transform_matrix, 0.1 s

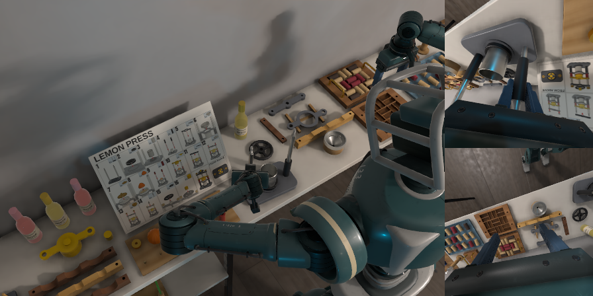R 399 -362 331, 0 0 -100, 9 100 0, 82. L 446 120 116, 55 -39 -74, 58 82 0, 23. Base. Camera -160 587 1321, 50 -30 -81, -53 -85 -1
right matrix: -0.996 0.093 -0.001 0.399 0.093 0.996 0.000 -0.362 0.001 0.000 -1.000 0.331; gripper: 0.082
left matrix: -0.607 0.577 0.547 0.446 0.429 0.817 -0.386 0.120 -0.669 0.000 -0.743 0.116; gripper: 0.023
base: 0.000 0.000 0.000

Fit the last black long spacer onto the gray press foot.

right matrix: -0.996 0.093 -0.002 0.399 0.093 0.996 0.000 -0.362 0.002 0.000 -1.000 0.331
left matrix: -0.606 0.577 0.547 0.445 0.428 0.817 -0.387 0.121 -0.670 0.000 -0.742 0.092; gripper: 0.012
